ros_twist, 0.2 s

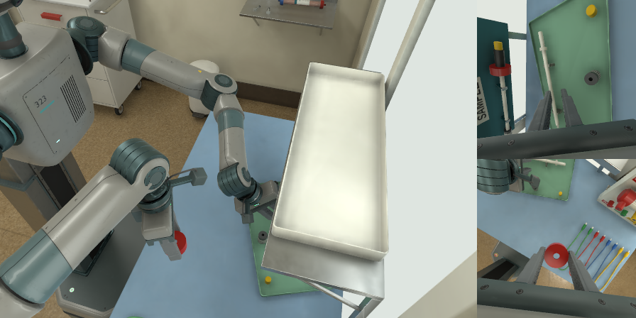R 556 -263 1172, 8 4 -100, 42 -91 -1, 51. L 763 16 932, 53 23 -81, -76 -30 -58, 22. Base. Camera 770 -570 1845, -16 64 -75, 96 27 2

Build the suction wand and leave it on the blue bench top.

right_twist: {linear: {x: 0.000, y: 0.000, z: 0.000}, angular: {x: 0.00, y: 0.00, z: 0.00}}
right_gripper: {position: 0.046}
left_twist: {linear: {x: 0.107, y: -0.014, z: -0.049}, angular: {x: 0.00, y: 0.00, z: 0.00}}
left_gripper: {position: 0.022}
cmd_vel: {linear: {x: 0.000, y: 0.000}, angular: {z: 0.00}}
